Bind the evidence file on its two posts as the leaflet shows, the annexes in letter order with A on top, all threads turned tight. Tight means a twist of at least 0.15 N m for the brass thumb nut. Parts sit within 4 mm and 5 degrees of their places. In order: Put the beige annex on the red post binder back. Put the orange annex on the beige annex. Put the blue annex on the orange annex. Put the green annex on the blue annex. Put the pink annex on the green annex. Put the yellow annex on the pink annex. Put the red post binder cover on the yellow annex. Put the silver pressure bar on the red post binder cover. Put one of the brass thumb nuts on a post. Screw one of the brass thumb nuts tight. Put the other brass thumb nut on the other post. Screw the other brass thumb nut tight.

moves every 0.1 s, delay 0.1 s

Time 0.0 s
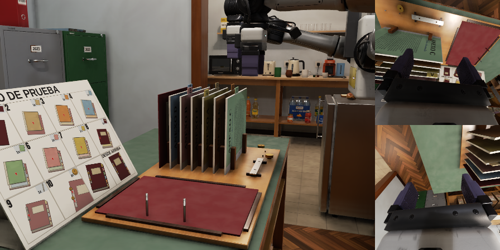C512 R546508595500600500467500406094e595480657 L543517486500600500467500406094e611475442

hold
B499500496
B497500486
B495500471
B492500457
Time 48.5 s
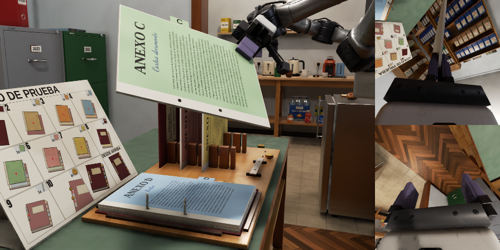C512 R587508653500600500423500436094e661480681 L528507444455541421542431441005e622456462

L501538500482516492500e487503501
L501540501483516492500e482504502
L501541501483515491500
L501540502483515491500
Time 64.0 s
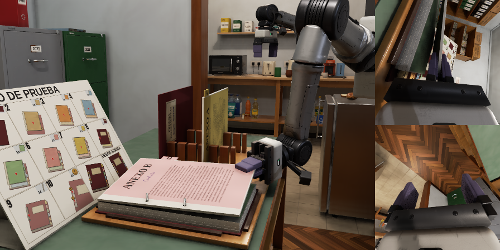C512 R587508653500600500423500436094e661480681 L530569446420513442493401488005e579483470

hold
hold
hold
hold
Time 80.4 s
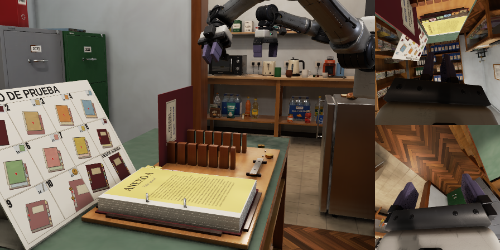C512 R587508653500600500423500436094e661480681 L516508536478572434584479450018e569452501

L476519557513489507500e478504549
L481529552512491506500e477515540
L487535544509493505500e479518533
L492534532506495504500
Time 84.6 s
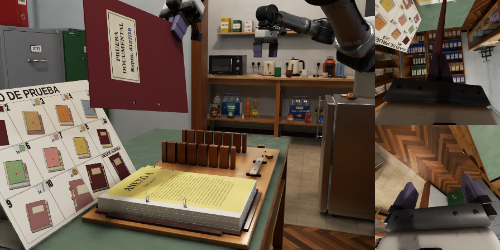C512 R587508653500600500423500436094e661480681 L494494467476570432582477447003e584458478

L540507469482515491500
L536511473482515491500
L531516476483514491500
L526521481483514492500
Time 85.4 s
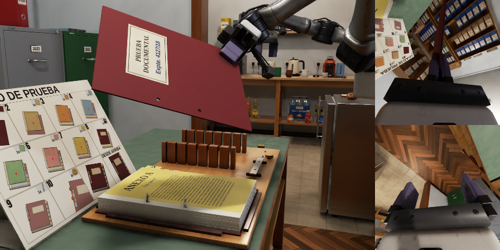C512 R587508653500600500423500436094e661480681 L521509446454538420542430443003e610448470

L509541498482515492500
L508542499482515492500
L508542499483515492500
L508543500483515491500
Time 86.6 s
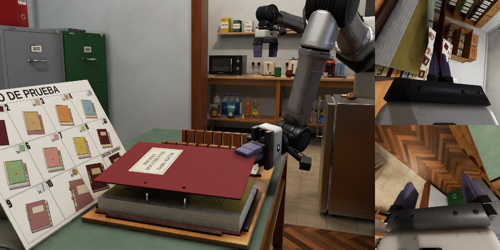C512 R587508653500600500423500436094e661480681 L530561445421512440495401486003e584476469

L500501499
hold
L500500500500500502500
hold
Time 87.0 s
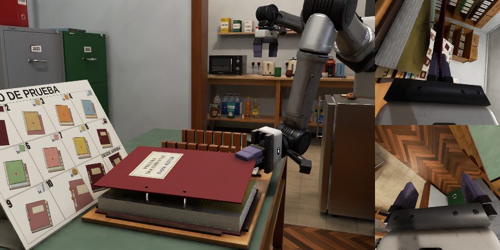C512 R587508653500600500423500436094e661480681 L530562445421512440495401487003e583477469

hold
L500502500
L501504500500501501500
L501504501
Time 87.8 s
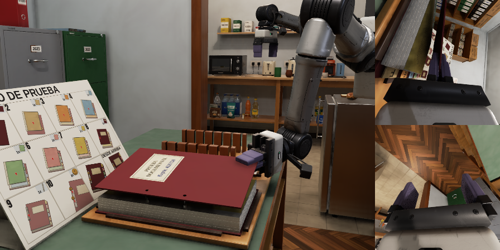C512 R587508653500600500423500436094e661480681 L530565446421512440496401487003e582479470

L500512500
L500507500
hold
L500500500
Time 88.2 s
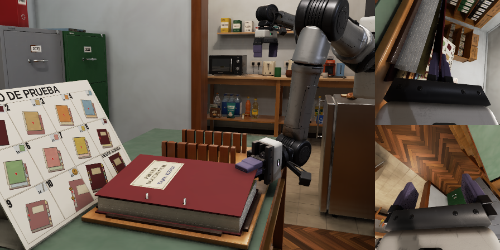C512 R587508653500600500423500436094e661480681 L530569446421511440496401487003e579483470

hold
hold
hold
L500500500500500500513
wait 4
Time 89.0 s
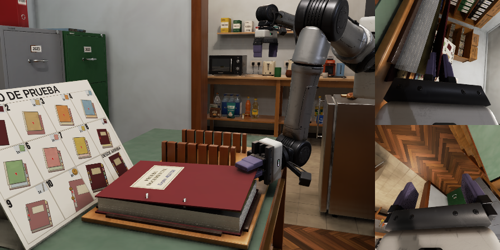C512 R587508653500600500423500436094e661480681 L530569446421511440496401487015e579483470

hold
L501500501500500500508
L502500502
L505500504
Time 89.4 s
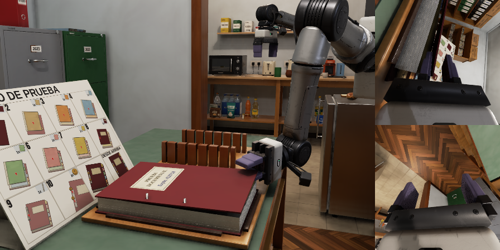C512 R587508653500600500423500436094e661480681 L530569446421511440496401487024e579483470

L507500506
L509500507
L511500509
L518499514
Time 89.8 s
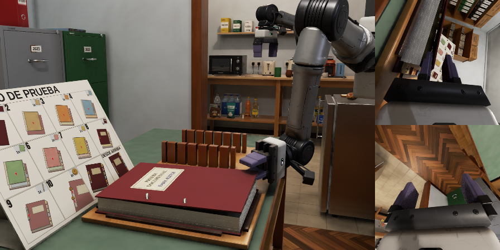C512 R587508653500600500423500436094e661480681 L533569448421511440496401487024e579483470

L527499521
L531491524505497498500
L528475523512492495500
L522461519518489492500
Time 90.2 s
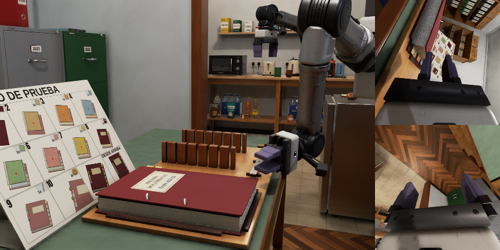C512 R587508653500600500423500436094e661480681 L545567457423516438494402482024e580481470

L517456516522487491500
L516461516523487491516
L517471519523487490500
L519484521524487490500
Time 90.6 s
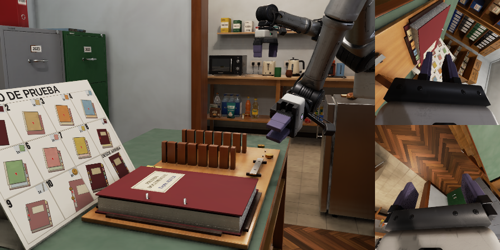C512 R587508653500600500423500436094e661480681 L553550464439545435488413452024e600457468

L520497523524486490500
L521506525524486491500
L522511527524486491500
L522514527523486490500
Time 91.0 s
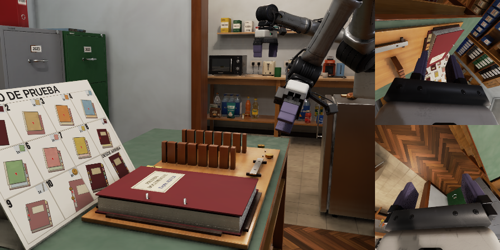C512 R586508653500600500423500436094e661480681 L562549474460573445490437423040e611446472

L523515527523487490500
L522514527524487490500
L523513528524486490500
L522513528523486490500
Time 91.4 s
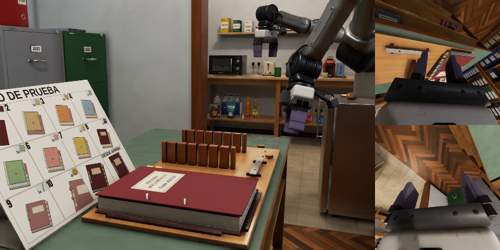C512 R587508653500600500423500436094e661480681 L572555485481593467500466406040e613443474

L521512527522487491500
L517510523519489492500
L512507517514491494500
L507504510509494497500
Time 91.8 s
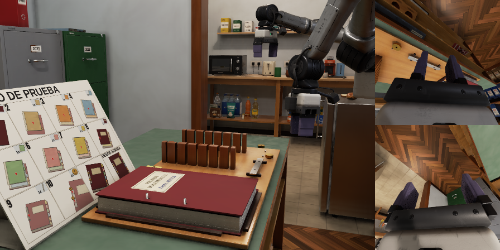C512 R587508653500600500423500436094e661480681 L580560496497600493515493401040e612442475

L504502505505497498500
L502501502503499499500
L501501501
hold
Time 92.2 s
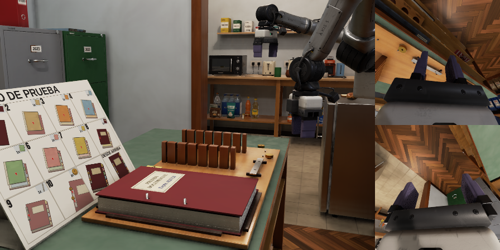C512 R587508653500600500423500436094e661480681 L582561498500600500519500402040e612442475

hold
hold
B501501502
B505503506
B510505512
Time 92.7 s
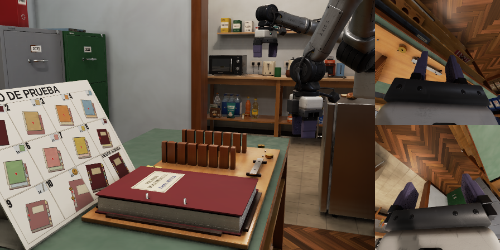C512 R586508653500600500424500436094e661480681 L582561498500600500519500402040e612442475

B516509519
B521512526
B527515532
B533517538
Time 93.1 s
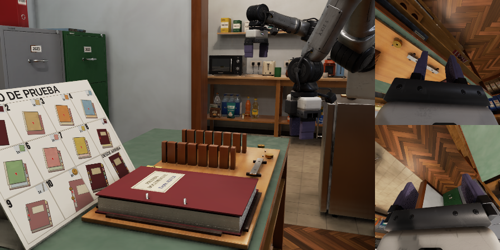C512 R573508649500600500428500431094e649480682 L579561494500600500525500403040e610442473

B539519544
B544520549
B549521553
B555521557
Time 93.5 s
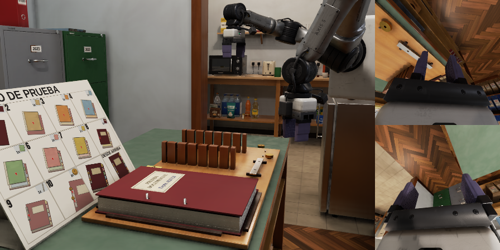C512 R546508641500600500438500422094e618480683 L573561488500600500538500407040e607442471

B560519561
B565518564
L499500501 B568516566
B571513568
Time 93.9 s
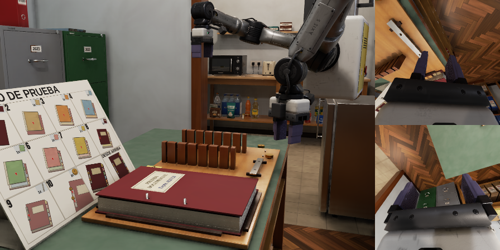C512 R512508628500600500453500412094e576480682 L565561482500600500554500416040e602442471

B573509570
B574506570
B574502570
B573498569
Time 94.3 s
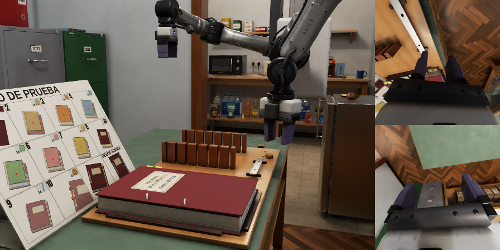C512 R477508612500600500472500404094e529480678 L559561481500600500570500429040e598442477

B570495567
B566492564
B562489562
B558486559
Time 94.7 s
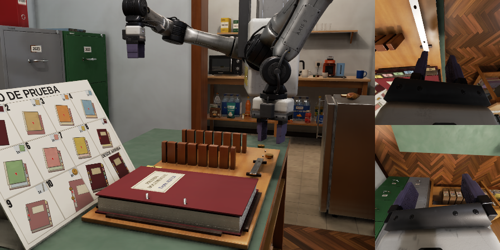C512 R449508596500600500491500400094e487480670 L555561483500600500583500444040e594442487

B553485554
B547485549
B541485545
B535486540
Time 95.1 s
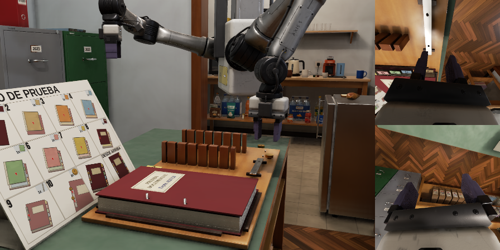C512 R432508584500600500507500400094e456480662 L554561489500600500590500457040e591442498

B529487534
B523488527
B518491521
B512494515
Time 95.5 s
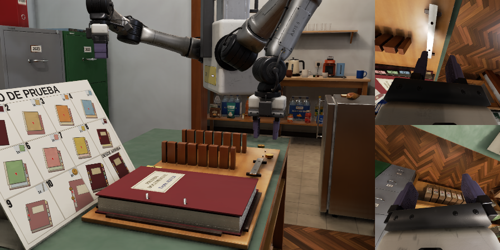C512 R423508577500600500516500401094e439480656 L554561494500600500594500466040e590442507

B506496508
hold
hold
hold
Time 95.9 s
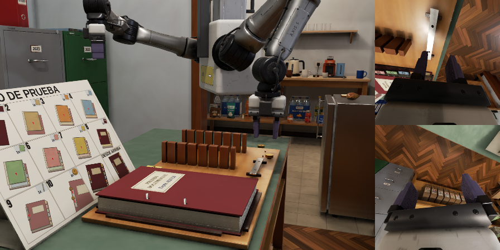C512 R422508575500600500518500402094e434480654 L555561495500600500595500468040e590442510

hold
hold
L495514502
L490529503500501500500
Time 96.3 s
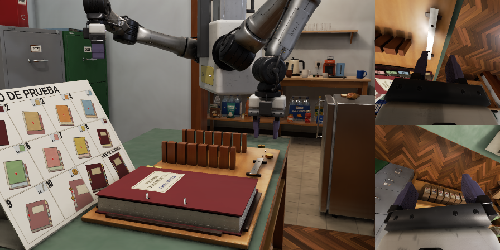C512 R422508575500600500518500402094e434480654 L555561495500600500595500468040e590442509

L487537503
L490537503e507545471
L493534503
L497529502500500500460
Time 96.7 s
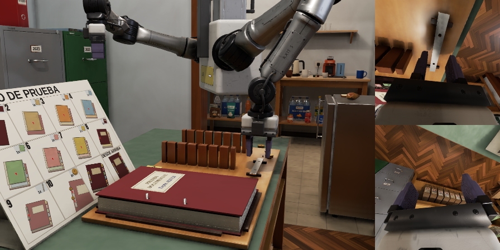C512 R422508575500600500518500402094e434480654 L550577496500600500594500467040e591457497

L499518500
L500508500
L501502500
hold
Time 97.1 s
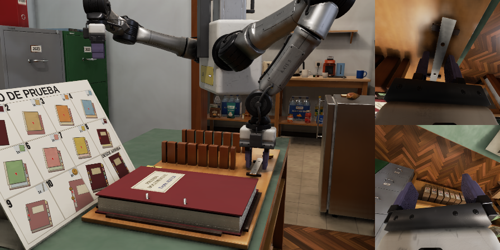C512 R422508575500600500518500402094e434480654 L550583496500600500594500467030e591466492

hold
hold
hold
hold
L498485498
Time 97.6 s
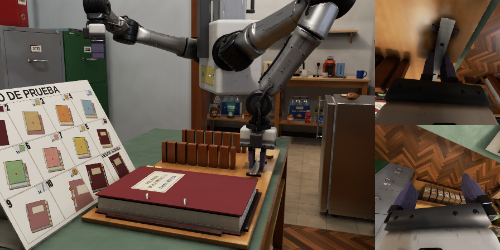C512 R422508575500600500518500402094e434480654 L550583496500600500594500467017e591467492

L496468495
L493456489500495500500e495458523
L487453483500490500500e494460525
L479461472500484500500e493476514
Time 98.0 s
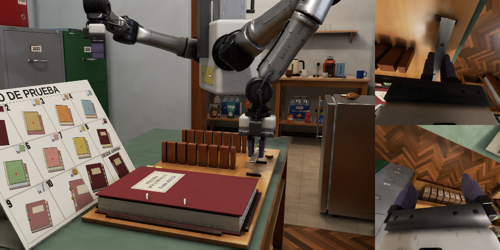C512 R422508575500600500518500402094e434480654 L548572494500600500595500470017e590455497

L470474462500479500500
L465487456500475501500
L463496454500472501500
L463500453500469500500
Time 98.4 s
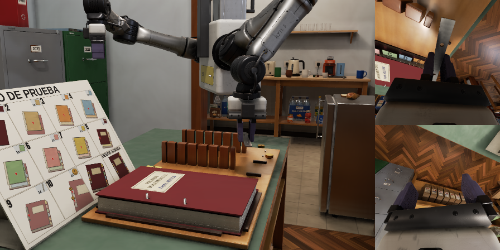C512 R422508575500600500518500402094e434480654 L537560480500600500600500498017e586451498

L463500452500468500500
L463500452499468500500
L463500453499467500500
L464500453499468500500
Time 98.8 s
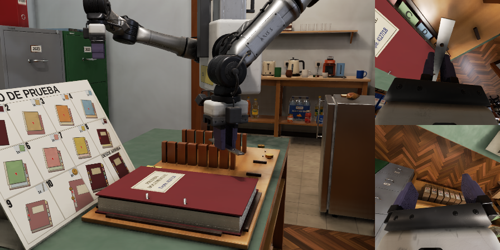C512 R422508575500600500518500402094e434480654 L521560460500600501590500543017e576460487

L464501453499468500500
L464502452499470500500
L463503452499473500500
L465509455499476500500
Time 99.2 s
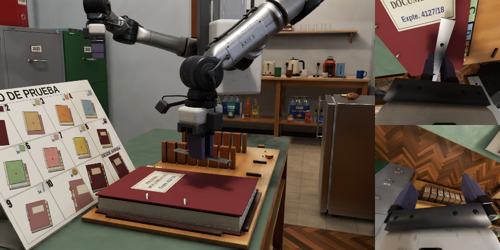C512 R422508575500600500518500402094e434480654 L505560440500600501562500579017e565472478

L469515460499480500500
L479519471499487500500
L488520483499493500500
L494514491499497500500
